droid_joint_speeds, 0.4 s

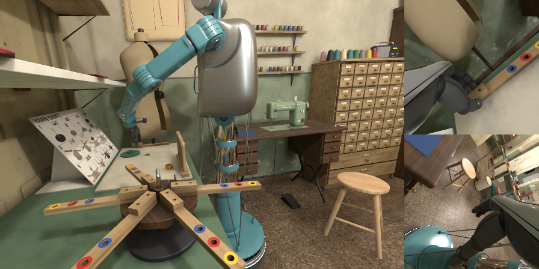R joints -41 30 -11 117 -141 97 12, 2 -254 0, 3 28 -96, -100 -4 -4, 96, tips 15 -12 123, 21 106 124, 4 106 125. L joints 59 19 -94 51 106 -30 -51, 513 82 36, 0 0 -100, -42 91 0, 23, tips 15 -29 124, 23 -67 125, 7 -67 125. Torso joints 459. Base. Camera -113 1040 329, 23 -95 -24, -97 -22 -5

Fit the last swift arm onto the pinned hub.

[0.00, 0.00, 0.00, 0.00, 0.00, 0.00, 0.00, 0.00, 0.000, 0.000, 0.000, 0.000, 0.000, 0.000, 0.000, 0.000, 0.000, 0.00, 0.00, 0.00, 0.00, 0.00, 0.00, 0.00, 0.98, 0.004, -0.039, -0.012, -0.001, 0.017, -0.003, -0.003, 0.018, -0.005, 0.000, 0.000, 0.000, 0.000]
